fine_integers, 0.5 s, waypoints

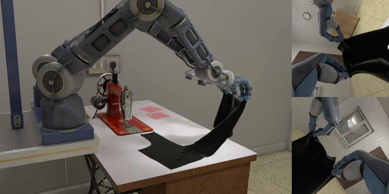R 844 -273 210, 48 -3 -88, 87 12 47, 0, tips 15 33 104, 18 45 105, 3 44 104, -10 44 101. L 872 -148 210, 48 -3 -88, -27 94 -18, 0, tips 14 -33 105, 18 -45 104, 3 -44 104, -10 -44 101. Camera 47 -1087 455, 42 88 -22, 90 -43 1
84360,-27333,21021,18092,20264,4360,0,1474,3332,10432,1755,4496,10464,314,4389,10440,-981,4423,10082,87192,-14791,20961,-4288,26134,-1502,0,1358,-3339,10459,1811,-4530,10448,350,-4437,10385,-1014,-4387,10051

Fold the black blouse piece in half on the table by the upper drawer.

85052,-28116,21743,18096,19940,4484,0,1471,3432,10399,1728,4433,10453,313,4381,10441,-978,4406,10073,88148,-15545,21665,-4010,26007,-1581,0,1379,-3439,10433,1792,-4351,10382,348,-4489,10405,-1000,-4433,10065
